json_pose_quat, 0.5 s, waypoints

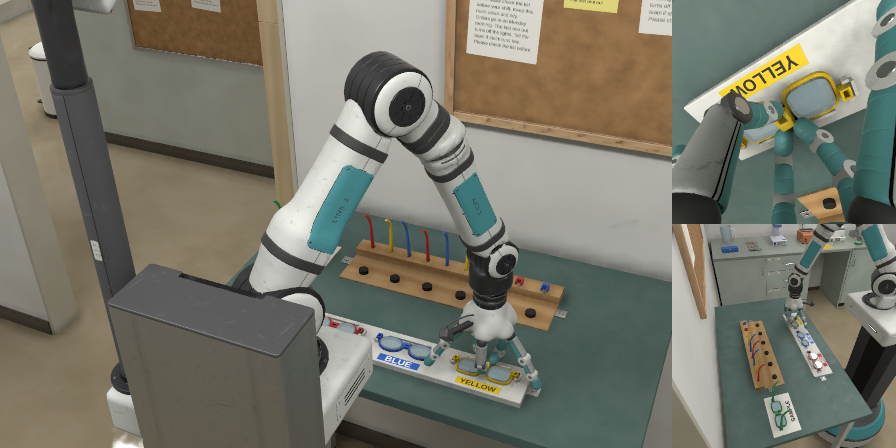R 393 -231 37, 0 0 -100, 100 10 0, 17, tips 0 -14 146, 100 -33 140, 10 14 147, -10 14 146, -100 -33 139. Base. Camera -775 -559 1146, 74 40 -55, 44 -89 -5
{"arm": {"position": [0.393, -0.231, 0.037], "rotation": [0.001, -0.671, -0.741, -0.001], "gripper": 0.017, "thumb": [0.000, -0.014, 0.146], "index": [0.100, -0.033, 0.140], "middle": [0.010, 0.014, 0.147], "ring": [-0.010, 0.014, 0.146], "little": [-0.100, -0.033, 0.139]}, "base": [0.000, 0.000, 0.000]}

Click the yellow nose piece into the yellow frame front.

{"arm": {"position": [0.394, -0.230, 0.036], "rotation": [0.002, -0.734, -0.679, 0.002], "thumb": [0.000, -0.015, 0.145], "index": [0.099, -0.033, 0.140], "middle": [0.010, 0.015, 0.147], "ring": [-0.011, 0.015, 0.146], "little": [-0.099, -0.032, 0.140]}}
